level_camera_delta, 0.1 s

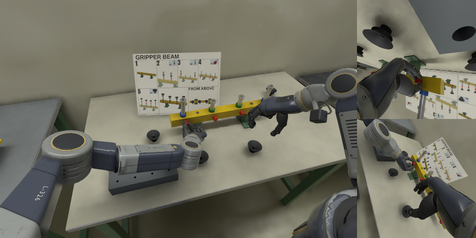R 282 424 381, 0 100 0, -80 0 60, 52, tips 15 13 125, 24 80 126, 6 80 125, -10 40 66, -21 39 60. L 36 529 494, -23 0 97, -57 -81 -14, 9, tips 15 -31 124, 24 -54 125, 6 -57 125, -10 -43 56, -22 -42 51. Base. Head -13 45. Camera 617, 0 71 71, 100 0 0

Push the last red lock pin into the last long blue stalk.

R504512505500495500510t500493500i500507500m500508500r500500500l500500500 L499501502500500500491t501490497i499503498m499505498r500500500l500500500 B500500500 E500500
